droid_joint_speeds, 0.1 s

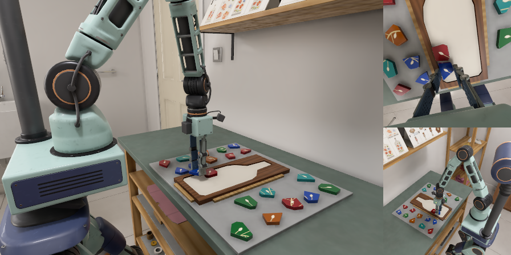R joints 11 31 20 133 -31 21 35, 373 44 65, 0 0 -100, 2 -100 0, 38. Torso joints 345. Base. Camera -7 -606 419, 46 84 -27, 87 -49 -3

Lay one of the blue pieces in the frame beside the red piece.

[0.00, 0.00, 0.00, 0.00, 0.00, 0.00, 0.00, 0.77, 0.000, 0.000, 0.000, 0.00]
